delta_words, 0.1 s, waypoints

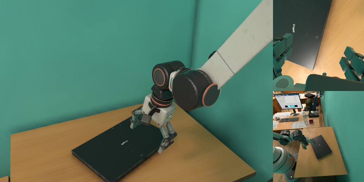R 39 513 665, -19 96 18, 69 27 -67, 115. Camera 633, 0 46 89, 100 1 0

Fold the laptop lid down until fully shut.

R right 7 up 48 near 7 tipaway 5 tipleft 4 open 5
